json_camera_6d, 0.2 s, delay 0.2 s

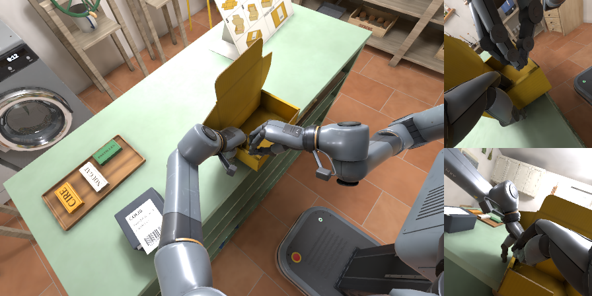R 92 9 599, -46 43 78, -76 -65 -9, 0, tips 16 46 122, 24 54 125, 6 54 124, -13 54 121. L 44 19 698, 8 48 87, -63 70 -33, 22, tips 17 -27 124, 25 -66 124, 6 -66 124, -14 -66 121. Base. Camera 646, -8 -48 -87
{"right": {"position": [0.092, 0.009, 0.599], "rotation": [-0.465, 0.629, -0.623, -0.757, -0.647, -0.089], "gripper": 0.000, "thumb": [0.016, 0.046, 0.122], "index": [0.024, 0.054, 0.125], "middle": [0.006, 0.054, 0.124], "ring": [-0.013, 0.054, 0.121]}, "left": {"position": [0.044, 0.019, 0.698], "rotation": [0.772, 0.522, -0.363, -0.631, 0.702, -0.331], "gripper": 0.022, "thumb": [0.017, -0.027, 0.124], "index": [0.025, -0.066, 0.124], "middle": [0.006, -0.066, 0.124], "ring": [-0.014, -0.066, 0.121]}, "base": [0.000, 0.000, 0.000]}

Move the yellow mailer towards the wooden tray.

{"right": {"position": [0.121, -0.034, 0.597], "rotation": [-0.297, 0.752, -0.588, -0.888, -0.444, -0.119], "gripper": 0.031, "thumb": [0.017, 0.023, 0.123], "index": [0.026, 0.071, 0.125], "middle": [0.006, 0.071, 0.125], "ring": [-0.015, 0.072, 0.122]}, "left": {"position": [0.045, 0.019, 0.698], "rotation": [0.772, 0.522, -0.363, -0.631, 0.702, -0.332], "gripper": 0.022, "thumb": [0.017, -0.028, 0.124], "index": [0.025, -0.066, 0.125], "middle": [0.006, -0.066, 0.124], "ring": [-0.014, -0.066, 0.121]}, "base": [0.000, 0.000, 0.000]}
